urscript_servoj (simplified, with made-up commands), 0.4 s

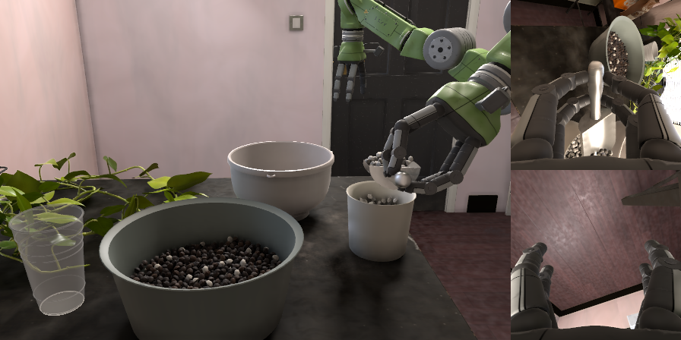R joints 64 14 95 9 106 164 -4, 290 -625 1081, 0 0 -100, 71 71 0, 126, tips 18 -74 147, 18 74 147, -18 74 147, -18 -74 147. L joints -11 -17 75 79 139 107 -57, 612 121 1108, 75 -3 -66, 56 -50 66, 15, tips 19 15 146, 18 -16 146, -18 -13 146, -18 13 145. Torso joints 710. Camera 966 626 1318, -27 -91 -32, -95 30 -2
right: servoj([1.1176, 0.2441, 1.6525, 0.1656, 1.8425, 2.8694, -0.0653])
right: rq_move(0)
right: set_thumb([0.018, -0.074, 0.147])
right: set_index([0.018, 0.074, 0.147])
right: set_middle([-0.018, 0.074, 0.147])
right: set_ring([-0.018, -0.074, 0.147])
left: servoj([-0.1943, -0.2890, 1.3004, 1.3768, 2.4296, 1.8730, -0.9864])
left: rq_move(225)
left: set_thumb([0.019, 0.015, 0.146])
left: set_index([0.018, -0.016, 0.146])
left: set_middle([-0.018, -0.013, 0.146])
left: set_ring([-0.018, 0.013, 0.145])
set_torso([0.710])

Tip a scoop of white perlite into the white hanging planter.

left: servoj([-0.1915, -0.2859, 1.3048, 1.3739, 2.4302, 1.8799, -0.9893])
left: rq_move(255)
left: set_thumb([0.019, -0.010, 0.133])
left: set_index([0.018, 0.022, 0.123])
left: set_middle([-0.018, 0.024, 0.122])
left: set_ring([-0.018, -0.021, 0.124])
